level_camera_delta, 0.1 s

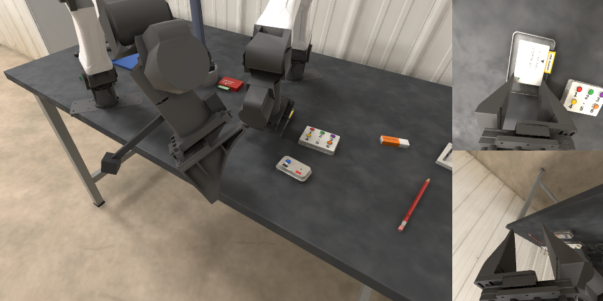R -28 325 262, 55 80 -24, -24 42 87, 55. L 128 420 581, 14 94 30, 89 1 -45, 49. Camera 442, 0 68 73, 100 0 0

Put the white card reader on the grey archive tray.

R500500500 L500502500500500500490
